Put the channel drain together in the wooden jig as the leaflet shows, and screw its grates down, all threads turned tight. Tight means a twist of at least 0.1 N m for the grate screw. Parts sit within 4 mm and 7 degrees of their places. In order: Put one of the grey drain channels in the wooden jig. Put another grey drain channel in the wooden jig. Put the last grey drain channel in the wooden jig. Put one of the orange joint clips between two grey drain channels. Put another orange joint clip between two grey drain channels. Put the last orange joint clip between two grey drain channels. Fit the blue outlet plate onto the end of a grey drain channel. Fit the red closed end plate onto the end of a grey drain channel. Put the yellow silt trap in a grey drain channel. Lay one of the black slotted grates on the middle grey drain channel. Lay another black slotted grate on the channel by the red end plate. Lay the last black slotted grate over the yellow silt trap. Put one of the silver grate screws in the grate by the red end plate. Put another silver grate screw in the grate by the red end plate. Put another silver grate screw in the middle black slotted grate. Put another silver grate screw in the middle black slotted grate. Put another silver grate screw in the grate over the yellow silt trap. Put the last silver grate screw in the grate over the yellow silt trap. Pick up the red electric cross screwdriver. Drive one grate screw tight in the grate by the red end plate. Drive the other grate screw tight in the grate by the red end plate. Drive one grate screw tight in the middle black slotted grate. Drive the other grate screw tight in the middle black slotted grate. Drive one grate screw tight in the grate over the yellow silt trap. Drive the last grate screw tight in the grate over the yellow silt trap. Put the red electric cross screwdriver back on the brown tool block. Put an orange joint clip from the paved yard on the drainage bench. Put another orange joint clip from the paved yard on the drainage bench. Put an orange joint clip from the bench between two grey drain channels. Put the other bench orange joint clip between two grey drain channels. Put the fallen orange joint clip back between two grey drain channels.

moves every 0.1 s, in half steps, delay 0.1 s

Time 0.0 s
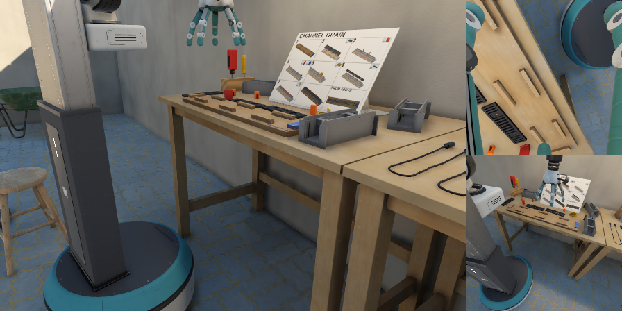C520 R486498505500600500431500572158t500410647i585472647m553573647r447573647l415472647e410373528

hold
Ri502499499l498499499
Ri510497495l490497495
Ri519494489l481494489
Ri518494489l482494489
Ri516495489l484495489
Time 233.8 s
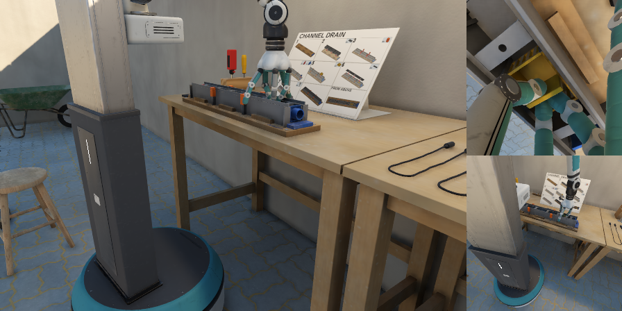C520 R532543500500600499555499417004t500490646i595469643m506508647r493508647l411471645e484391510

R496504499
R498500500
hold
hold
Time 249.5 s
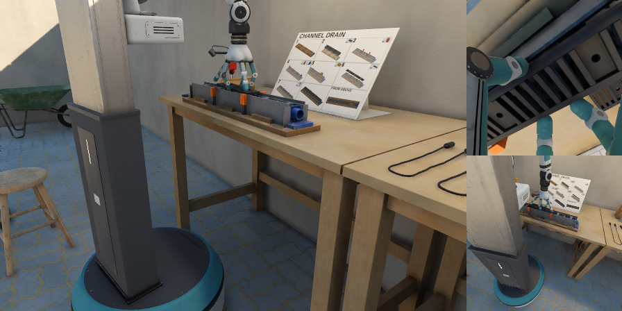C520 R502538547497600504585500553058t500462646i611464631m521530646r479530646l390464632e469380534

Rt500487499m504505499
R498500499t500494500m505507500r495507500l499500499
R498502499t500502500i503499497m504504501r496505501l498500498
Rt500504500i504499496r497503501l497499497
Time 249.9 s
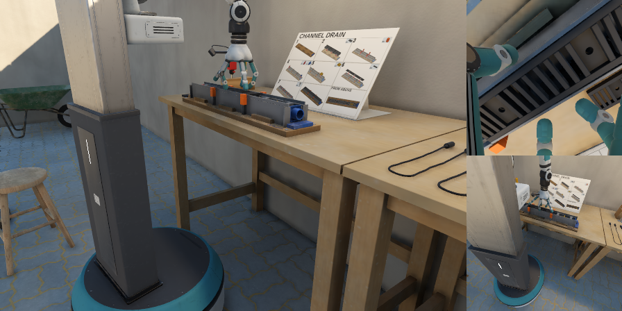C520 R502537547497600504585500553078t500448646i611464631m526537645r474536645l390464632e469380534

Rt500504501i504499496r499501501
Ri503499497l499500499
Rl500500499
Rm500499500l500500499
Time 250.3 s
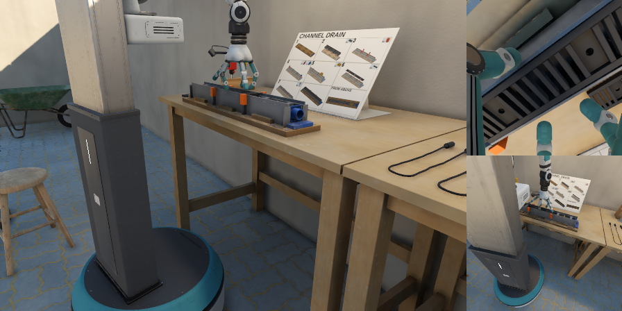C520 R502537547497600504585500553079t500453647i616462626m528539646r472539647l389464630e469380534

Ri502500498l500500499
Ri502499498
Ri502499498
R500494498
R500490498
R498484499i501500499
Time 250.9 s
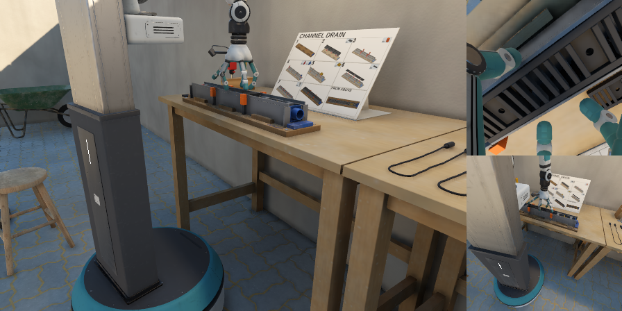C520 R502537547497600504585500553078t500453647i617462624m528538646r472539647l390464630e468379534

R498476499
R498464499498500499500
R500456498
R500454500495500497500
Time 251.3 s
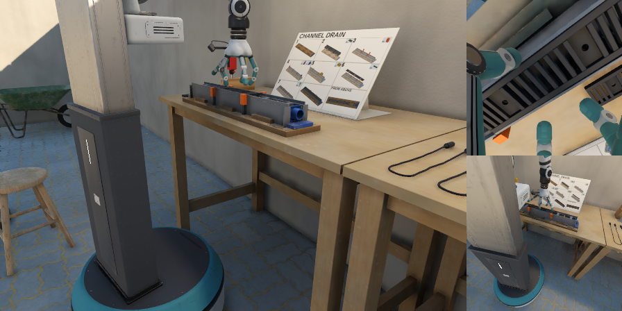C520 R502531547498600503585500553078t500453647i618462624m528538646r472538647l390464630e461375532

R500456500495500495500
R498468499
R498484499498500500500
R500494498
